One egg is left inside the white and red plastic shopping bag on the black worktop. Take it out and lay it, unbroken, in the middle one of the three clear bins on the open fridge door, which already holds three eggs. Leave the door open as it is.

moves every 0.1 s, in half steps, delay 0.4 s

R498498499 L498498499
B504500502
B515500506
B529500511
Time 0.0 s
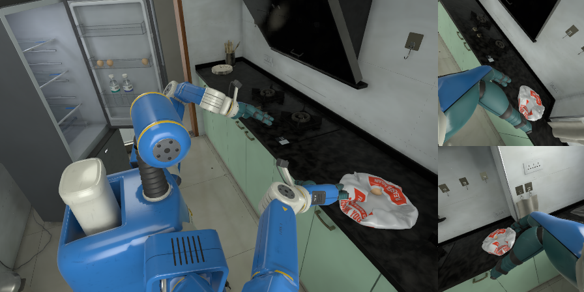C536 R562635383523554581596499473096t515488623i521606624m504606625e501602272 L536619450585536462479457412096t515512623i521394624m504394625e445615509

B543500517
B553501522
B561501525
B564501525
B562501525
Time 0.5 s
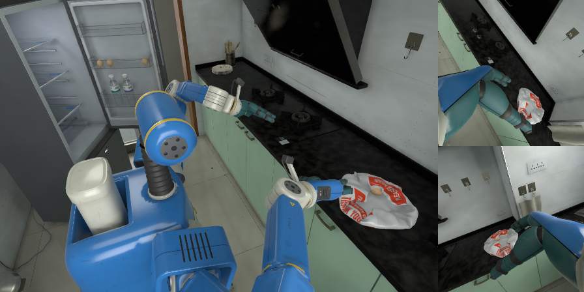C536 R568635388522554582597498475096t515488623i521606624m504606625e508602276 L540619454586536464481457412096t515512623i521394624m504394625e448615511

B558501524
B548500520
B537500515
B522500509
hold
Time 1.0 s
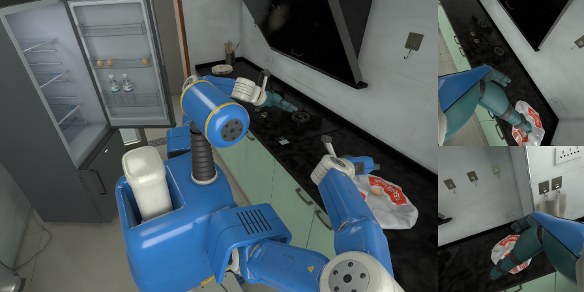C536 R597636411514554583599499484096t515488623i521606624m504606625e544602293 L564620475589536471489457411096t515512623i521394624m504394625e465615523

hold
hold
hold
R504500502
hold
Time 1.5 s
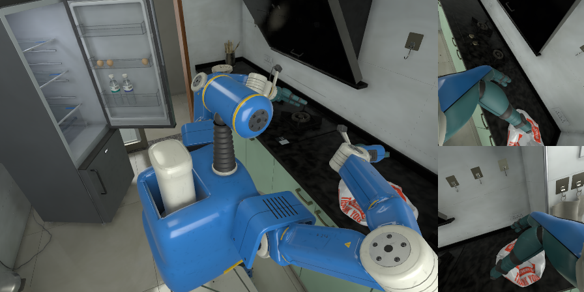C536 R608636422511554583599499488096t515488623i521606624m504606625e563602303 L573620485590536475492457410096t515512623i521394624m504394625e473615529

hold
hold
hold
hold
hold
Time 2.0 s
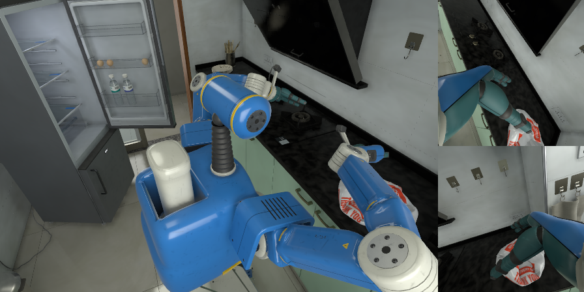C536 R607635422511554583599499488096t515488623i521606624m504606625e563602303 L572620484590536475492457410096t515512623i521394624m504394625e473615529

R502496496
R512494486501504498500
R530492473505508496500
R550492456508510493500
R567498440511514492500e501550460
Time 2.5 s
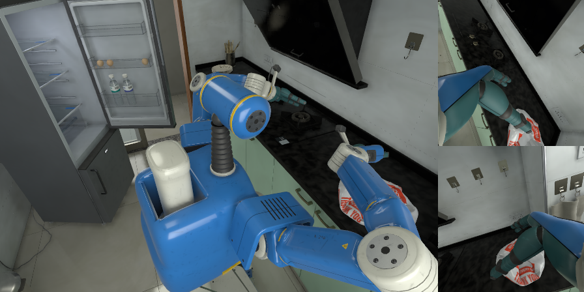C536 R607635422511554583599499488096t515488623i521606624m504606625e563602303 L572619484590536475492457410096t515512623i521394624m504394625e473615529

R576506427511518492500e501562455
R582518421511518492500
R583534419510520494500e509596457
R582556425510518494500e512608464
R571574442509516496500e519618476
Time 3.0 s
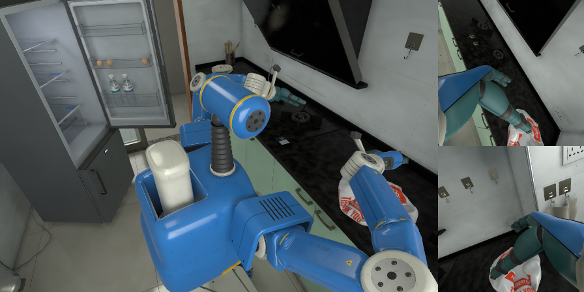C536 R619634412521548585598495479096t515488623i521606624m504606625e563610297 L572619484590536475492457410096t515512623i521394624m504394625e473615529

R561594460507512499500e523628490
R545606487504508500500e529628504
R530614516502502501500e532626521
R512612542499498502500e533622533
R494600563497492501500e531606543
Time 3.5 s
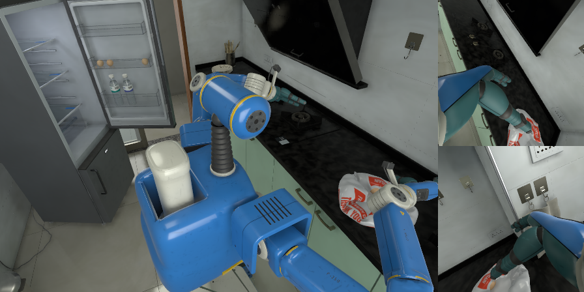C536 R640648394536540585593493464096t515488623i521606624m504606625e566635287 L572619484590536475492457410096t515512623i521394624m504394625e473615529

R482592574498490499500e529596549
R473576578498488499500e524582549
R468560574498488499500e521564547
R470542561499490497500e515548540
R477528544499492497500e511532531
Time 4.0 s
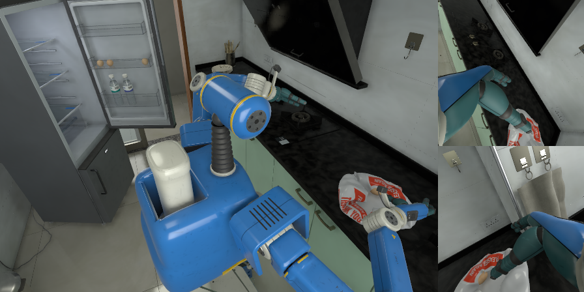C536 R645676403534540585594494466096t515488623i521606624m504606625e573666293 L572619484590536475492457410096t515512623i521394624m504394625e473615529

R484514526
R493502510
hold
hold
hold
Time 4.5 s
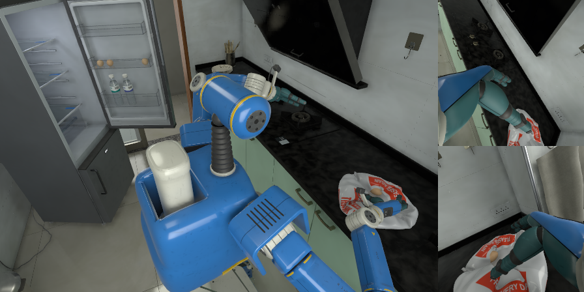C536 R639689419527540587596492474096t515488623i521606624m504606625e578682304 L572619484590536475492457410096t515512623i521394624m504394625e473615529

hold
hold
R496494498
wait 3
R502506505497498501500t500507501i500494501m500493500
R506514510496498500500t500512501i500488501m500488500
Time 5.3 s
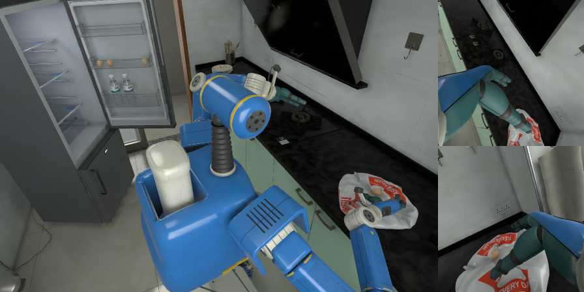C536 R638689419527540587596492474096t515488623i521606624m504606625e578682304 L572619484590536475492457410096t515512623i521394624m504394625e473615529

R509518514496498500500t500513501i500486501m500488500
R509518514495498502500t500512500i500489500m500488500
R509516514t500512500i500489500m500488500
R509516514495500502500t500512500i500489500m500488500
R509516514t500513500i500489500m500488500
R509518514496498500500t500511500i500488500m500488500
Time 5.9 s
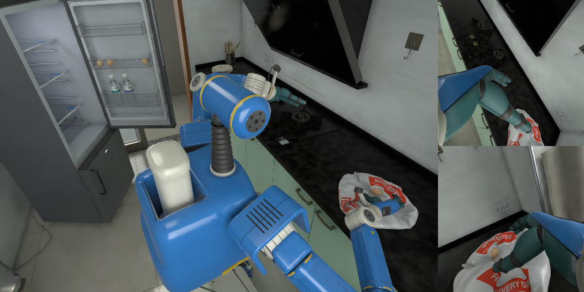C536 R639692421526542587597492475081t515499624i521594626m504596625e579683306 L572619484590536475492457410096t515512623i521394624m504394625e473615529

R509518514496498500500t500510500i500488500m500488500
R509516514495498502500t500509500i500494500m500490500
R509516514495498502500t500504500i500494500m500495500e514498516
R509516514495498502500t500503500m500497500e512498515
R509516514e510502516
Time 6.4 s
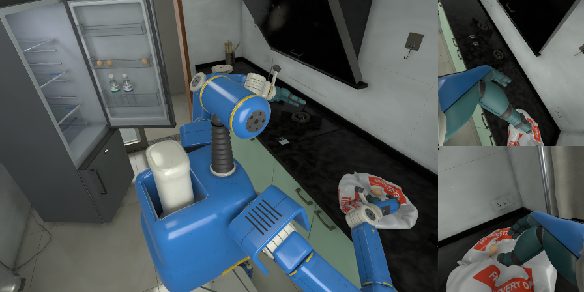C536 R642697424524546585597492477045t515517624i521577626m504577625e581686310 L572619484590536475492457410096t515512623i521394624m504394625e473615529

R507516513496500500500t500506499i500496499m500497499
R507518513496500500500t500502500i500499500m500499500
R509518514496498500500i500501500
R510522516497498501500
R510526519497500501500
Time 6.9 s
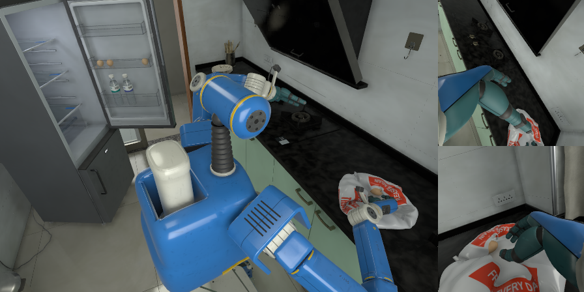C536 R645702428522550584597492479027t515525625i521567626m504567625e584686314 L572619484590536475492457410096t515512623i521394624m504394625e473615529

R514526521
R515524524m500501500
R513516523
R511510522t500496500i500504500m500504500
R512504520
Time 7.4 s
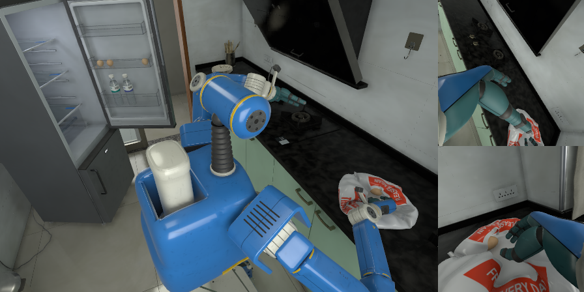C536 R647708432521553582598492480025t515527625i521567626m504567625e585689319 L572619484590536475492457410096t515512623i521394624m504394625e473615529

R514500521500500500500t500495500i500505500m500505500
R512500520t500496500i500504500m500504500
R509500521t500495500i500504500m500505500e513496523
R509498518t500495500i500504500m500504500e512496520
R509498518t500495500i500504500m500504500
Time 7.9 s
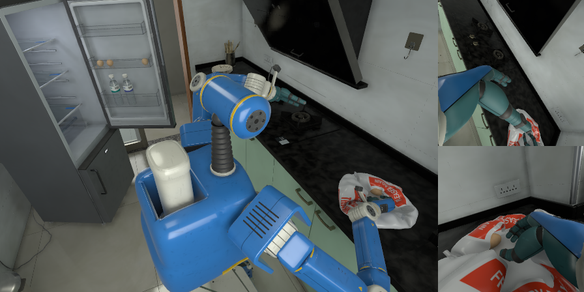C536 R651713438521553582598492480031t515524625i521570626m504570625e587692326 L572619484590536475492457410096t515512623i521394624m504394625e473615529

R509498518t500495500i500505500m500504500
R507498517t500496500i500504500m500504500
R507498517t500496500i500504500m500505500
R506498519t500496500i500504500m500505500
R504498518t500496500i500504500
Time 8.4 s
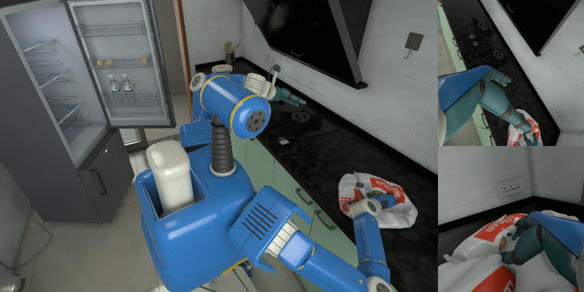C536 R654714443521553582598492480044t515517625i521576626m504576625e589692331 L572619484590536475492457410096t515512623i521394624m504394625e473615529

R502498517i500503500
R503498515m500501500
R502498517
R502500517
R501500516
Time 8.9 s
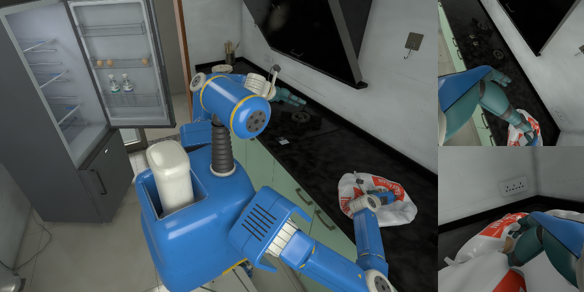C536 R656714448521553582598492480056t515511625i521582626m504583625e590693337 L572619484590536475492457410096t515512623i521394624m504394625e473615529

R500498509
hold
hold
Rt501505500i500496500m500495500
hold
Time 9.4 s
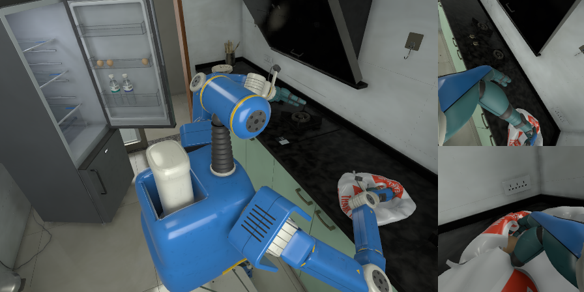C536 R657715453521553582598492480059t515510625i521584626m504584625e591694341 L572619484590536475492457410096t515512623i521394624m504394625e473615529

Ri500495500m500495500
Rt500504500i500495500m500495500
Rt500504500i500495500m500495500
Rt500504500i500494500m500495500
Rt500499500i500494500m500499500
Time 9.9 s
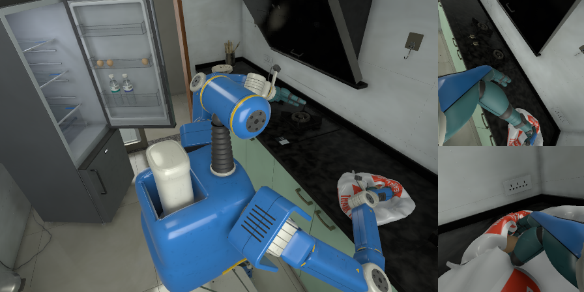C536 R657714453521553582598492480051t515514625i521581626m504580626e591694342 L572619484590536475492457410096t515512623i521394624m504394625e473615529

Rt500499500i500494500
Ri500494500
Ri500494500
Rt500505499i500497499m500498499
Rt500510499i500495499m500496499
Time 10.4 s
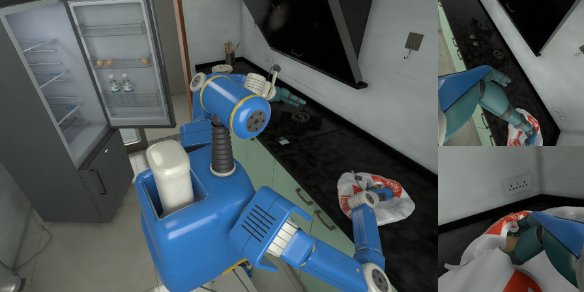C536 R657714453521553582598492480043t515516625i521572626m504576626e591694342 L572619484590536475492457410096t515512623i521394624m504394625e473615529

Rt501514498i500493498m500495499
hold
hold
Rm500495499
hold
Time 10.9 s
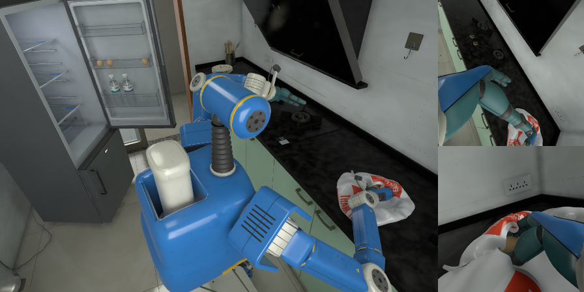C536 R657714453521553582598492480041t515516624i521569626m504574625e591694342 L572619484590536475492457410096t515512623i521394624m504394625e473615529

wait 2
R490494481
R481492463e494494463
R476490451e491490448
R476488451
R476490451
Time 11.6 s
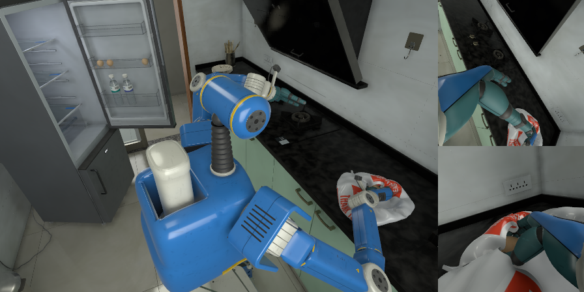C536 R657714453521553582598492480039t516517624i522569626m504574625e591694342 L572619484590536475492457410096t515512623i521394624m504394625e473615529

R478488452
R477482454500498500500
R476472456496496498500t500511498i499494498
R475450458493494496500
R474428459489492492500e511434449
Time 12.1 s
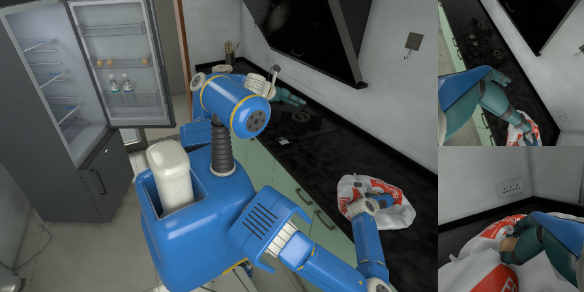C536 R652713441521553582598492480036t516519624i522567625m504574625e588693330 L572619484590536475492457410096t515512623i521394624m504394625e473615529

R471408460485488490500e515412449
R468398465480486487500e516398452
R465394477475482487500e517398468
R460400495472480485500e519406485
R460410511471478483500
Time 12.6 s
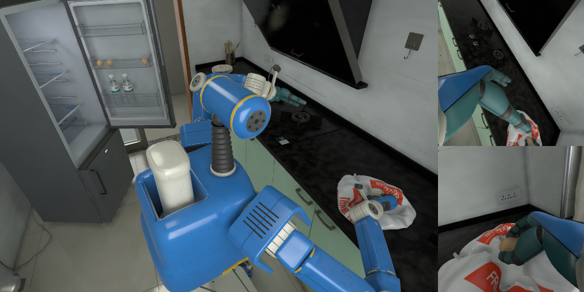C536 R645701430520557579598487485036t515519624i521567625m504574625e587684317 L572619484590536475492457410096t515512623i521394624m504394625e473615529

R463424524471478483500
R464432531471478483500
R465438533471478483500
R465440536471478483500
R466442534471478483500
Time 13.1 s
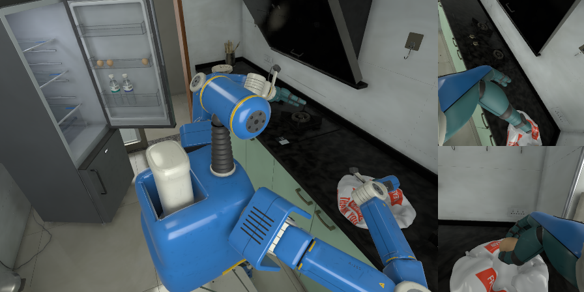C536 R636678427517572568596473505036t515519624i521567625m504574625e592661311 L572619484590536475492457410096t515512623i521394624m504394625e473615529

R466444534471478483500
R467446533471480483500
R467448533471480483500
R469446533471478483500e518452552
R467448533471478483500
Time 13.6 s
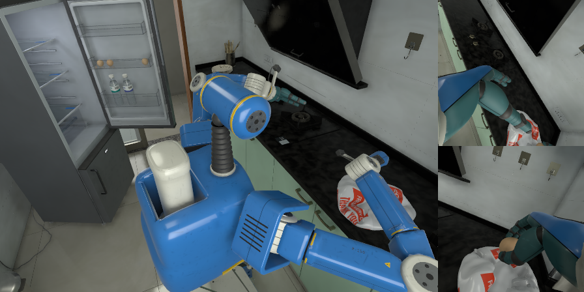C536 R628664435518585550587463532036t515519624i521567625m504574625e598649319 L572619484590536475492457410096t515512623i521394624m504394625e473615529

R467448533471478483500
R467450533471478483500
R468448531471478483500
R468450531471480483500
R465448532472480481500
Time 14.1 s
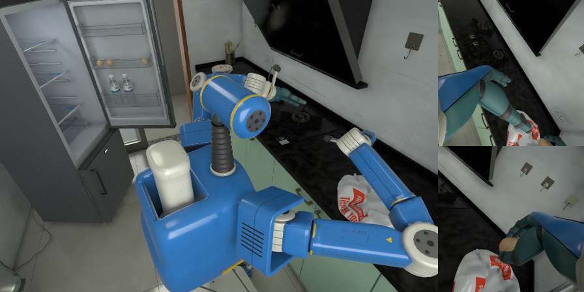C536 R620652443524592530573462557036t515519624i521567625m504574625e603638332 L572619484590536475492457410096t515512623i521394624m504394625e473615529

R465448532472478481500
R466450530471478483500
R465448532471480483500
R465448532471480483500
R465448532471478483500
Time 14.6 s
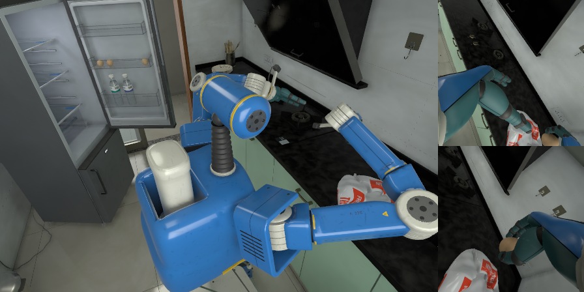C536 R613639451535593512555470578036t515519624i521567625m504574625e605626347 L572619484590536475492457410096t515512623i521394624m504394625e473615529

R465446533472478481500
R463446532472478481500
R463446532471480483500
R465446532473480483500
R466448530474482484500e461454549
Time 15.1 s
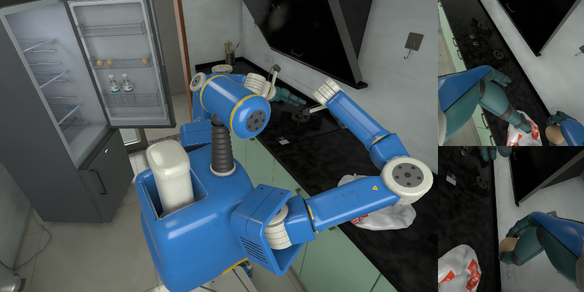C536 R605627459549587495535486593036t515519624i521567625m504574625e601614363 L572619484590536475492457410096t515512623i521394624m504394625e473615529

R472458524480486487500
R478468516487490491500
R488482505494494495500
hold
hold
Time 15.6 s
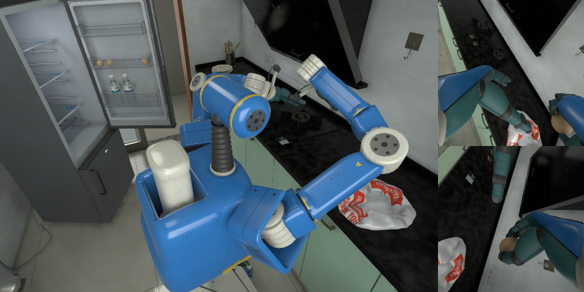C536 R597614468563576485517506598036t515519624i521567625m504574625e593602377 L572620484590536475492457410096t515512623i521394624m504394625e473615529

hold
hold
hold
hold
hold
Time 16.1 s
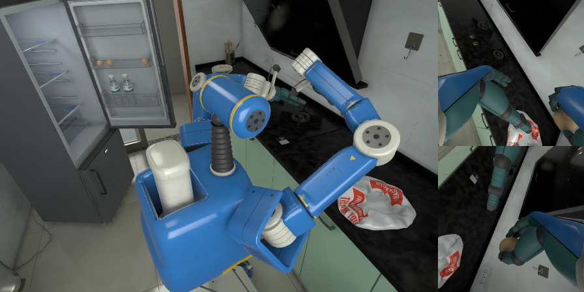C536 R595611469566574483514510599036t515519624i521567625m504574625e590599381 L572619484590536475492457410096t515512623i521394624m504394625e473615529

R500498496
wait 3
B500502503
B501510510
B501521521
B501532533
B501542544
B501552554
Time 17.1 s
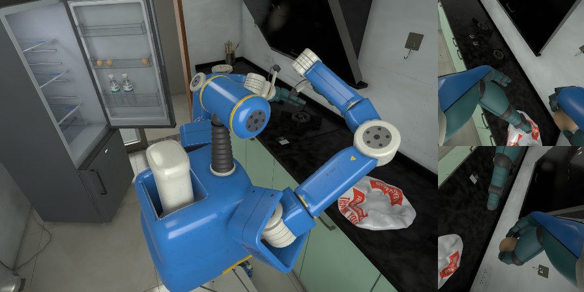C536 R595611469566574484514509599036t515519624i521567625m504574625e590599381 L572619485590536475492457410096t515512623i521394624m504394625e473615529

B501559561
B501565569
B500567573
B500569575
B500570575
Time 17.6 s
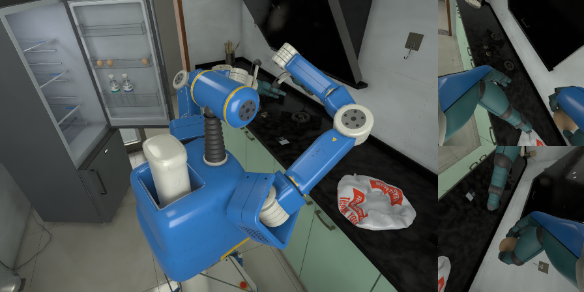C536 R578611498567574492501509600036t515519624i521567625m504574625e582599411 L553619510592537487504457410096t515512623i521394624m504394625e447616542

B500569573
B500567571
B500561564
B501553557
B501546549
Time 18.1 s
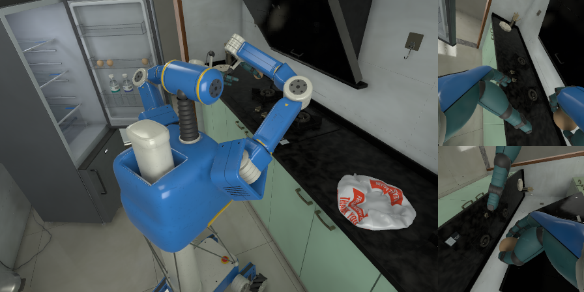C536 R530611550567574509476509597036t515519624i521567625m504574625e558599466 L502620555593536510526457414096t515512623i521394624m504394625e394615559

B501536538
B501525527
B501513515
B502505508
B508505512
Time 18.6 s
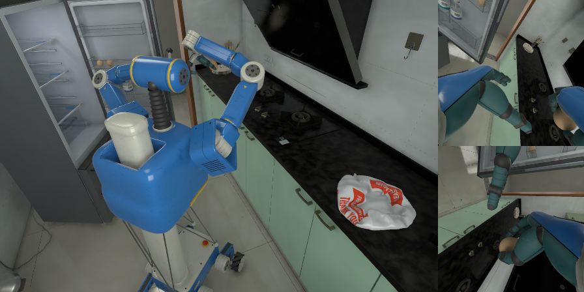C536 R478611583564573524455510589036t515519624i521567625m504574625e526599506 L450620582588536530544456422096t515512623i521394624m504394625e345615562

B518509523
B529514536
B538519548
B545524558
B551528567
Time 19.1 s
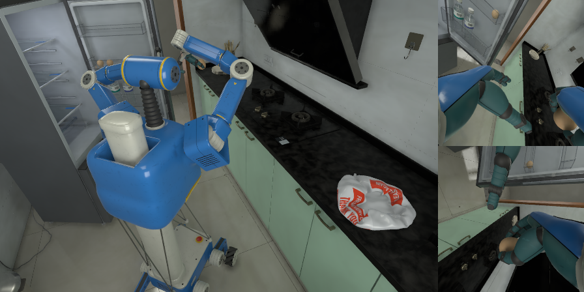C536 R466611589561574528450509586036t515519624i521567625m504574625e517599517 L438619586586536536550457425096t515512623i521394624m504394625e334615561

B556531574
B558532578
B560533581
B560533581
B558532578
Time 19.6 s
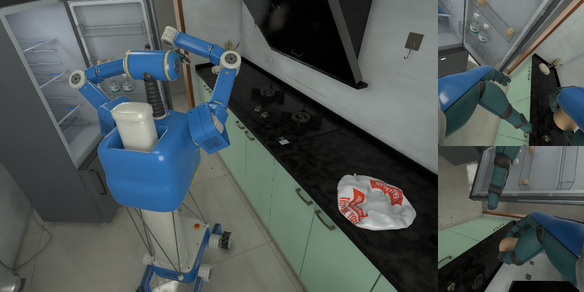C536 R440611618555574539435509575036t515519624i521567625m504574625e502599556 L413619610578536551563457435096t515512623i521394624m504394625e313615565

B555531574
B550528567
B543523558
B536519549
B526513536
